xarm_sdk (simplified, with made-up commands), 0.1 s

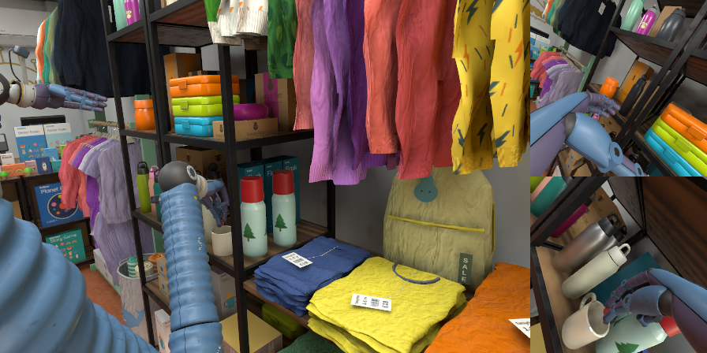R 777 -307 107, 33 -23 -92, 90 -22 38, 4, tips 15 30 144, 24 50 143, 6 47 141, -9 34 60. L 775 1 447, 35 -89 -29, -94 -35 -4, 116, tips 15 27 139, 23 -111 142, 6 -111 142, -11 -111 137. Camera -141 -516 444, 97 8 -23, 7 -100 -5
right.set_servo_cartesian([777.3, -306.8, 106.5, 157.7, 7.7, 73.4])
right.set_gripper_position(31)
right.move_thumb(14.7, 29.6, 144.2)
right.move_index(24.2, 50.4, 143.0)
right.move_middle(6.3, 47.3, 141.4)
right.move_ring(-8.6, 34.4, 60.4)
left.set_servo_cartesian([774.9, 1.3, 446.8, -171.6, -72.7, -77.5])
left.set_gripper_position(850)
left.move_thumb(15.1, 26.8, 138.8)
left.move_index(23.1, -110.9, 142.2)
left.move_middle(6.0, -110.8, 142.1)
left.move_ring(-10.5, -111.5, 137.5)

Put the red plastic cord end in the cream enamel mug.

right.set_servo_cartesian([777.5, -307.0, 104.5, 157.7, 7.8, 73.2])
right.set_gripper_position(0)
right.move_thumb(15.0, 34.5, 144.2)
right.move_index(23.2, 46.5, 141.8)
right.move_middle(6.0, 45.6, 140.5)
right.move_ring(-8.6, 34.1, 61.3)
left.set_servo_cartesian([775.1, 1.3, 446.7, -171.7, -72.7, -77.4])
